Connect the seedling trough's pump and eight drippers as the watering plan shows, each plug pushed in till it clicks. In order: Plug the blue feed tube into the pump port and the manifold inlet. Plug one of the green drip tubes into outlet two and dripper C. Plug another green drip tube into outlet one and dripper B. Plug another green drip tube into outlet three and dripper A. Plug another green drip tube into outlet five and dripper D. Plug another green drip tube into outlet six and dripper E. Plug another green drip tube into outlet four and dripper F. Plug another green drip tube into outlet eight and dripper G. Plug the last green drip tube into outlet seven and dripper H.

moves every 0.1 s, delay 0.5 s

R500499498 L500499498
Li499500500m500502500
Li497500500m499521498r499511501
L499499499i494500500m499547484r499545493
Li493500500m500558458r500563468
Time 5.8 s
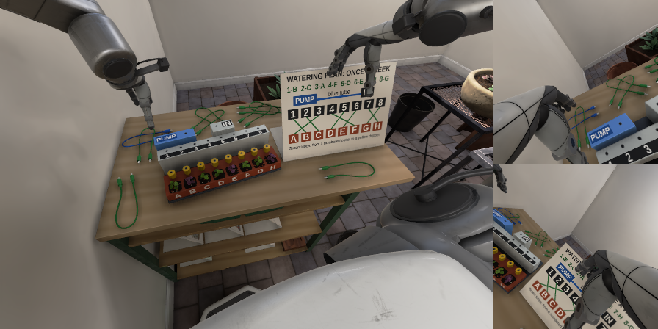C551 R564567380500600500456500590104t509490633i525612635m507613635r489613631e623491286 L429588376500600500544500410104t509510633i525388635m506387635r489387631e411485289 E474551

Lm501541454r501553444
Lm501517468r502524450
hold
Lm500501493
Lm500500495
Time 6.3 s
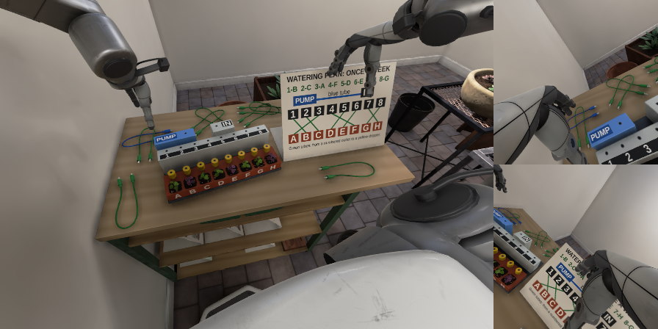C551 R564567380500600500456500590104t509490633i525612635m507613635r489613631e623491286 L429588375500600500544500410094t509510633i522388635m506412632r488405632e411485289 E474551

Ri499500500m500498500
Ri497500500m499479498r500489501
Ri494500500m498453484r499455493
Ri493500499m500442458r499437468
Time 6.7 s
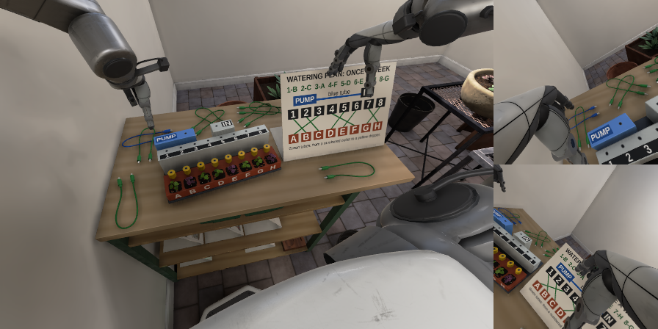C551 R564567380500600500456500590104t509490633i525612635m507613635r489613631e623491286 L429588376500600500544500410073t509510633i517389635m506453585r489457574e411485289 E474551

Rm501459454r500447443
Rm502483468r500476450
Rr501495477
Rm500499493r502500493
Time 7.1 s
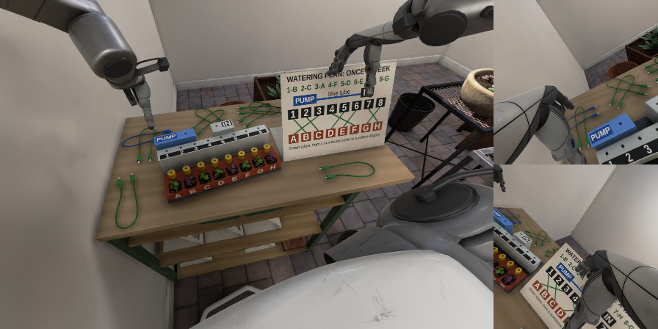C551 R564567380500600500456500590103t509490633i524612635m506606635r489610632e623491286 L429588376500600500544500410073t509510633i517389635m506453581r489457572e411485289 E474551

Rm500500495r501501497
hold
B500499499
B498492494
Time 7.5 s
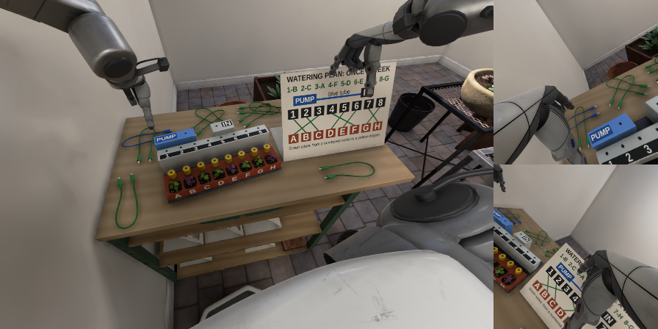C551 R564567380500600500456500590074t509490633i517612634m506548588r488543579e623491286 L429588376500600500544500410073t509510633i517389635m506453581r489457572e411485289 E474551

B495480485
B491466476
B488456468
B485448462
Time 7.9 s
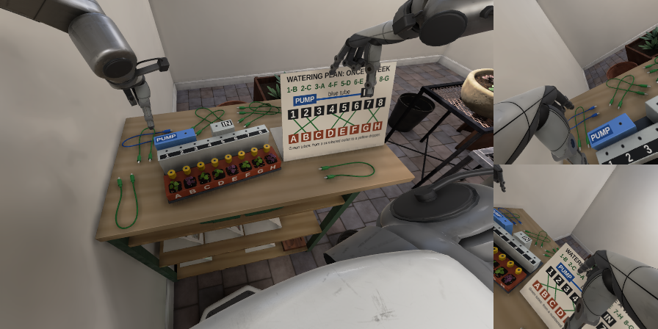C551 R564567380500600500456500590074t509490633i517612634m507547581r489543572e623491286 L429588376500600500544500410073t509510633i517389635m506453581r489457572e411485289 E474551

B484444458
R499498498 B484443458
B484445460
B486451463
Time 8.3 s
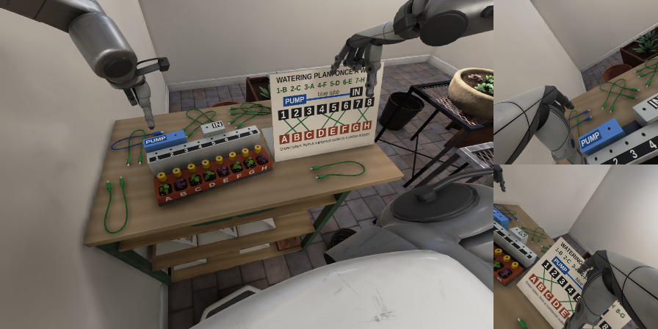C551 R565566380501600500456500590074t509490633i517612634m507547581r489544571e625490286 L430588376501600500544500410073t509510633i517389635m506453581r489457572e413485289 E474551

B489459469
B492471478
B495483488
hold
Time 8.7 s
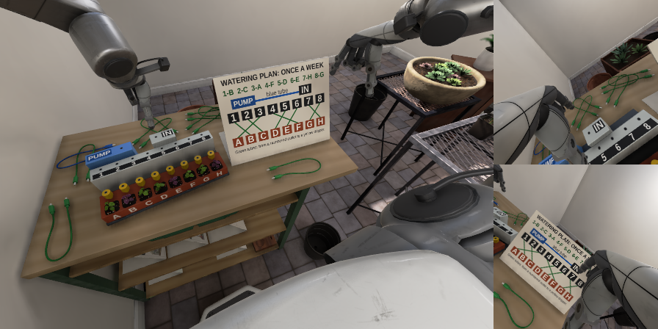C551 R564567380500600500456500590074t509490633i517612634m507547581r489544571e622490286 L429587375500600500544500410073t509510633i517389635m506453581r489457572e410485289 E474551

hold
hold
hold
hold
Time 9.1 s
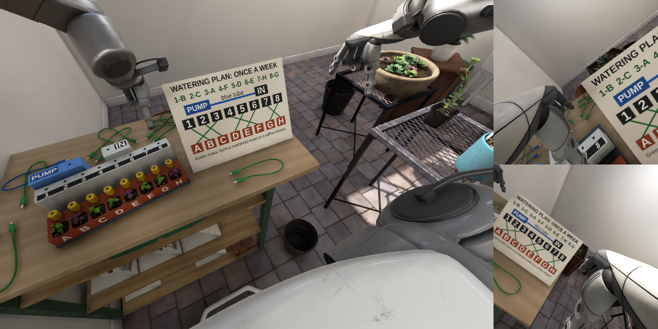C551 R563567380499600500456500590074t509490633i517612634m507547581r489544571e621490286 L428587375499600500544500410073t509510633i517389635m506453581r489457572e408485288 E474551

hold
hold
hold
hold
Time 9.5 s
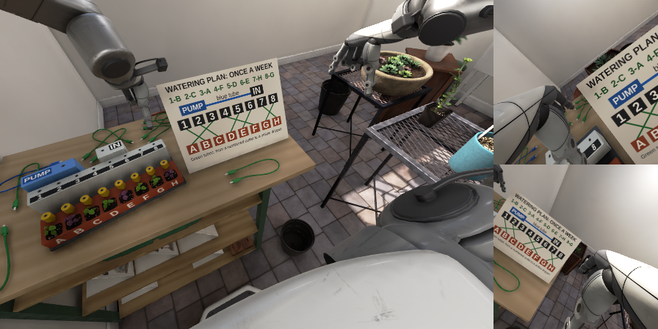C551 R564566380500600500456500590074t509490633i517612634m507547581r489544571e624491287 L429588376500600500544500410073t509510633i517389635m506453581r489457572e411485289 E474551

hold
hold
hold
E509498
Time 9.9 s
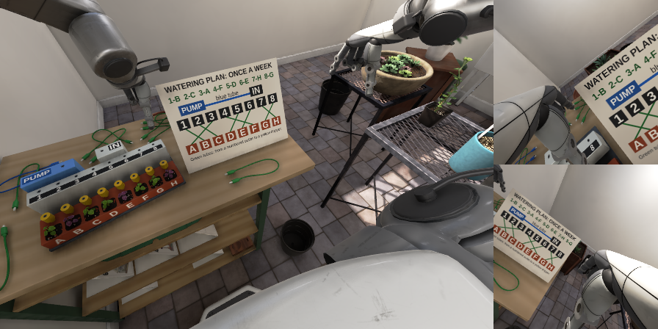C551 R564567380500600500456500590074t509490633i517612634m507547581r489544571e622491286 L429588376500600500544500410073t509510633i517389635m506453581r489457572e410485289 E474551

E533492
E566483
E597475
E613471
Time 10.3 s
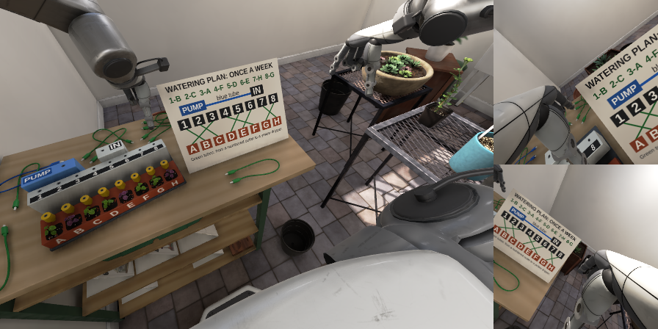C551 R564567380500600500456500590074t509490633i517612634m507547581r489544571e623491286 L429588376500600500544500410073t509510633i517389635m506453581r489457572e411485289 E474551

E608473
E583479
hold
hold
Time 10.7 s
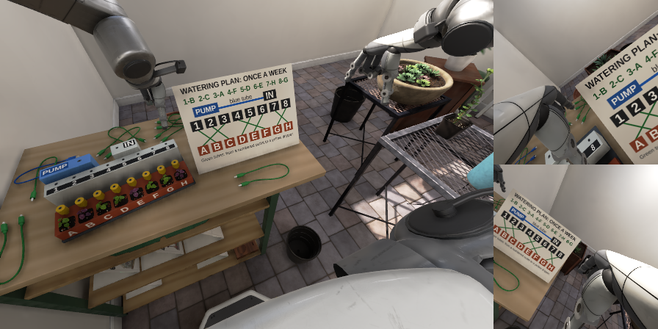C550 R578567372500600500465500594074t509490633i517612634m507547581r489544571e627491273 L444588382500600500535500406073t509510633i517389635m506453581r489457572e416485297 E480550

hold
hold
hold
hold
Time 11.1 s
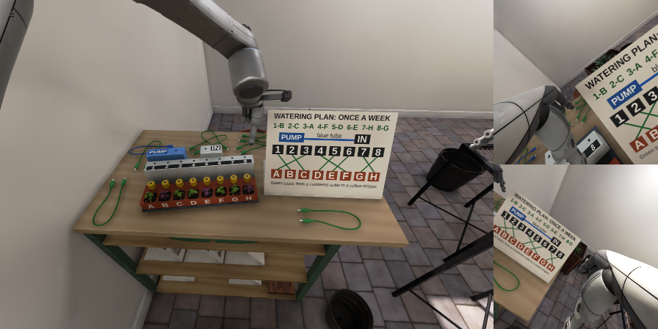C543 R629569324500600500508500600074t509490633i517612634m507547581r489544571e630492213 L511590390500600500492500400073t509510633i517389635m506453581r489457572e450487325 E505543

hold
hold
hold
hold
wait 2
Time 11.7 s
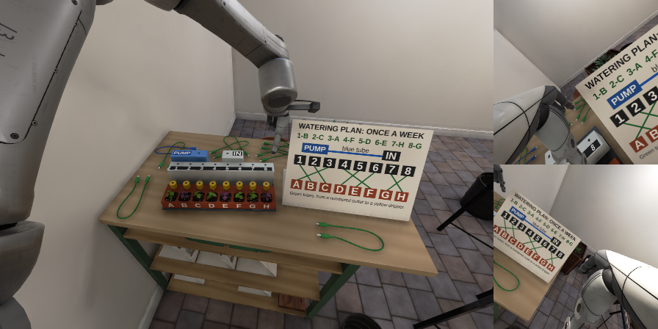C542 R635569313500600500516500599074t509490633i517612634m507547581r489544571e628493203 L523590388500600500484500401073t509510633i517389635m506453581r489457572e457487328 E510542

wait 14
L507498494497498495500t501496501i500503501e493508507
L515496489494497490500t501492501i499506501e485513512
L519497487491496486500t502490500i500509500e483515513
L519499487490495484500t502490500i500510500e484515512
L519499487489495483500t502490499i500509499
L517499487489494483500t502490496i500510496
L516498488489494483500t502490493i499510492
L515498489489494484500t503490490i500510490
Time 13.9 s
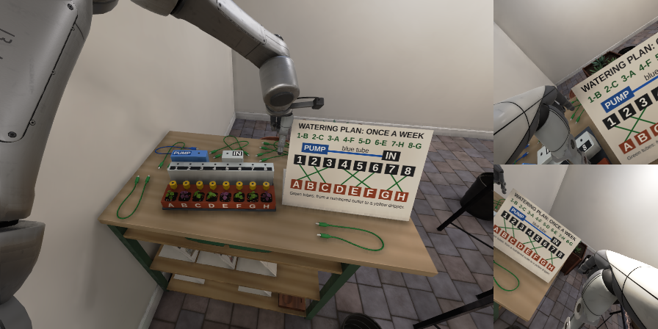C542 R635569313500600500516500599074t509490633i517612634m507547581r489544571e628493203 L527589385509599495486496401064t510504634i516395636m506453581r489457572e454489331 E510542

L514497490488494484500t502490492i500509492
L513496491488494484500t502490495i501509496
L512494492488494484500t501492499i501510499
L512493493488494484500t501495500i501505500
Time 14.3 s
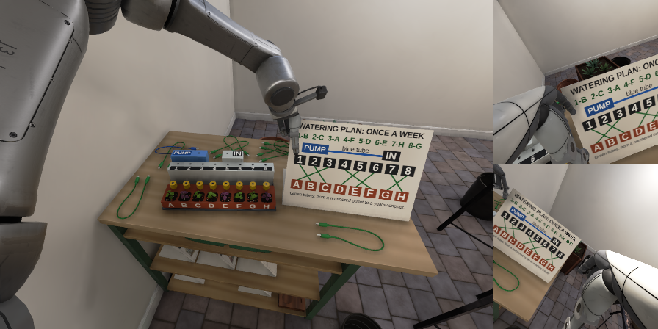C542 R635569313500600500516500599074t509490633i517612634m507547581r489544571e628493203 L536589380532593482492483402043t512490632i517409633m506453581r489457572e448494335 E510542

L511492494487493485500i501505500
L511491495487493485500t500497500i500504500
L510490496487493486500t501496500i500504500
L509489498487492486500t501495500
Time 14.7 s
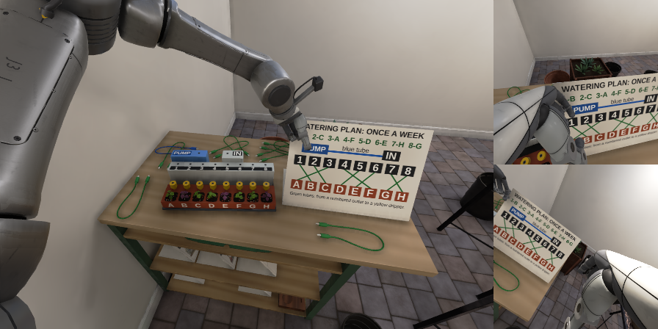C542 R635569313500600500516500599074t509490633i517612634m507547581r489544571e628493203 L544587376553580471495469405024t515477622i517421624m506453581r489457572e442501339 E510542

L507487500487492486500t500494498i501507497m500500499r500499498
L507486500487492486500t500498500i500501500m500499500r500499499
L506485502487492486500
L505484503487492486500
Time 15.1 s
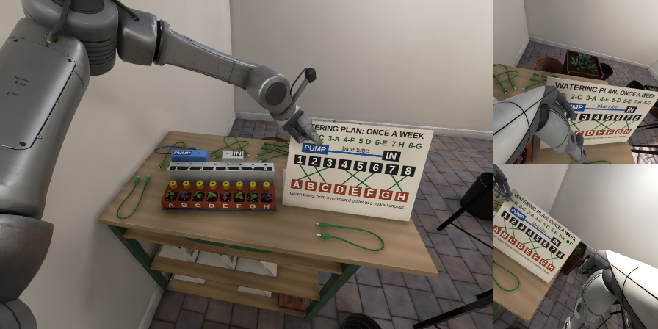C542 R635569313500600500516500599074t509490633i517612634m507547581r489544571e628493203 L550583374571561465496453412017t516473623i518428624m506453580r489457572e436510342 E510542

L504483505487492487500
L503482506486492487500
L502481507486492487500
L501481508486492488500
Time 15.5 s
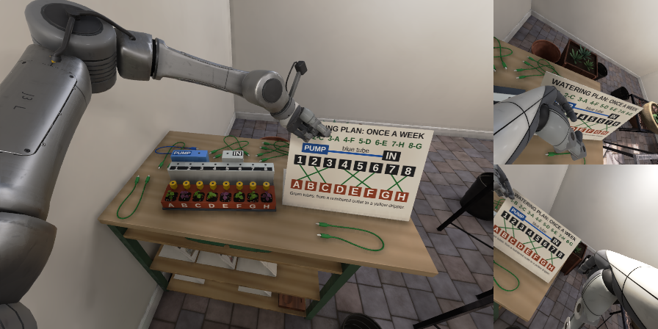C542 R635569313500600500516500599074t509490633i517612634m507547581r489544571e628493203 L554577374585539464496438422010t517468622i518431623m506453580r489456571e431518344 E510542

L499480510486491488500
L498480512486491488500
L496480513486491488500
L495480515486491488500
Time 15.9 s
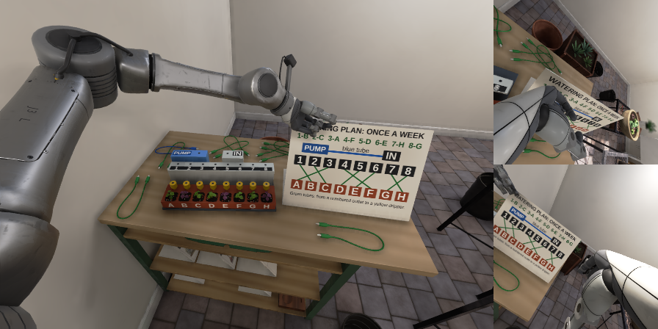C542 R635569313500600500516500599074t509490633i517612634m507547581r489544571e628493203 L557569377594516469492425435012t516469623i518429624m506453580r489456571e427525346 E510542

L494480516486491488500
L493479517486491489500
L491480518486491489500
L490480519486491489500
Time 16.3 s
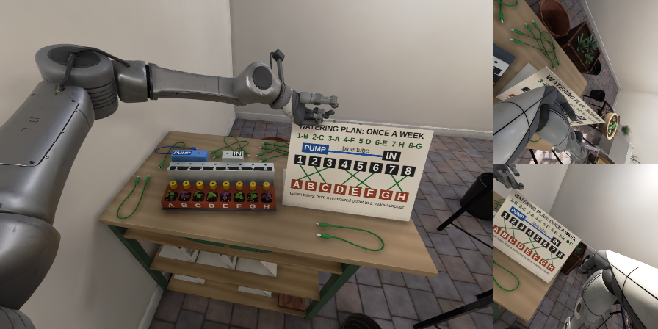C542 R635569313500600500516500599074t509490633i517612634m507547581r489544571e628493203 L557561382598495480486415449012t516469623i518429624m506453580r489456571e424532347 E510542

L488481520485491489500
L487481521485491489500
L485482523486491489500
L484483524486490489500
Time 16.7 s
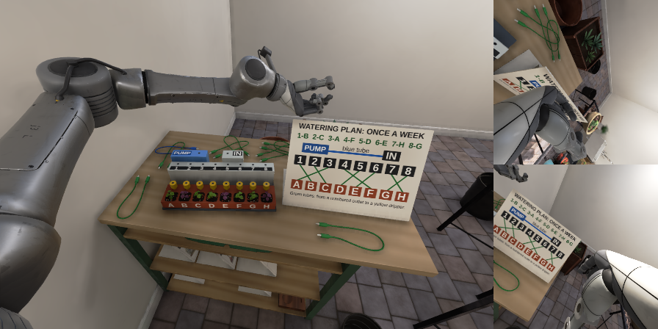C542 R635569313500600500516500599074t509490633i517612634m507547581r489544571e628493202 L555552390597477496477409465012t516469623i518429624m506453580r489456571e421536347 E510542

L482484524486490489500
L481484524486490489500
L480485525485491490500
L479487526485491490500
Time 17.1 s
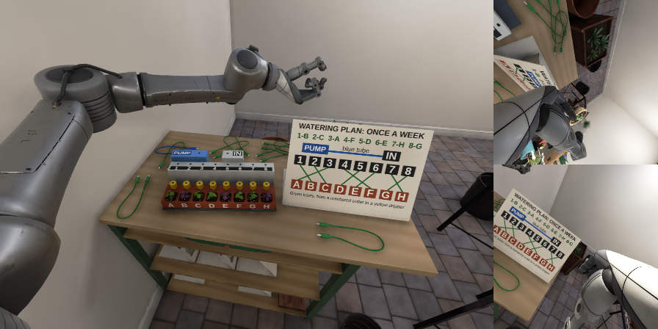C542 R635569313500600500516500599074t509490633i517612634m507547581r489544571e628493202 L550544400592464514467408481012t516469623i518429624m506453580r489456571e419539346 E510542

L478488526485490489500
L477490526486490489500
L476491526486490490500
L475492526486491490500
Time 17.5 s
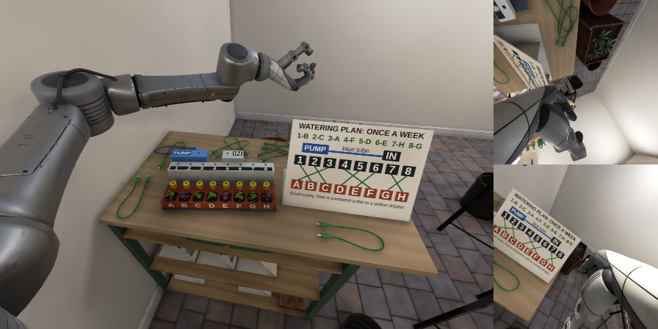C542 R635569313500600500516500599074t509490633i517612634m507547581r489544571e628493202 L543537411583456535455411494012t516469623i518429624m506453580r489456571e417541346 E510542

L474493526486490490500
L473495526485490489500
L472496526485490489500
L471498526486490490500
